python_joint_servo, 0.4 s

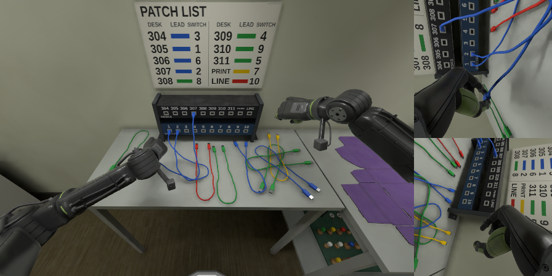R joints 62 60 -48 104 63 -57 -39, 592 -304 1011, 62 -33 -71, 47 88 0, 15, tips 15 25 125, 15 67 126, 6 43 74, -10 40 66, -22 39 60. L joints 45 41 -56 120 6 -91 13, 516 223 886, 34 61 -71, -88 47 -2, 2, tips 15 -34 124, 17 -58 125, 7 -44 64, -10 -41 57, -22 -41 52. Torso joints 374. Base. Head 0 42. Camera 106 -1 1350, 75 0 -67, 0 -100 0
right.servo_j([1.086, 1.050, -0.835, 1.815, 1.096, -0.997, -0.674])
right.gripper.move(0.015)
right.move_thumb(0.015, 0.025, 0.125)
right.move_index(0.015, 0.067, 0.126)
right.move_middle(0.006, 0.043, 0.074)
right.move_ring(-0.010, 0.040, 0.066)
right.move_little(-0.022, 0.039, 0.060)
left.servo_j([0.777, 0.707, -0.973, 2.100, 0.107, -1.584, 0.230])
left.gripper.move(0.002)
left.move_thumb(0.015, -0.034, 0.124)
left.move_index(0.017, -0.058, 0.125)
left.move_middle(0.007, -0.044, 0.064)
left.move_ring(-0.010, -0.041, 0.057)
left.move_little(-0.022, -0.041, 0.052)
torso.move(0.374)
base.move(0.000, 0.000, 0.000)
head.move(0.000, 0.726)

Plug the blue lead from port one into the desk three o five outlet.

right.move_thumb(0.015, 0.026, 0.125)
right.move_index(0.015, 0.068, 0.126)
right.move_middle(0.006, 0.043, 0.075)
right.move_ring(-0.010, 0.040, 0.067)
right.move_little(-0.021, 0.039, 0.060)
left.servo_j([0.864, 0.755, -0.925, 2.092, 0.334, -1.387, 0.018])
left.gripper.move(0.000)
left.move_thumb(0.017, -0.054, 0.117)
left.move_index(0.019, -0.038, 0.117)
left.move_middle(0.007, -0.045, 0.063)
left.move_ring(-0.011, -0.043, 0.056)
left.move_little(-0.021, -0.041, 0.052)
base.move(0.000, 0.000, -0.001)
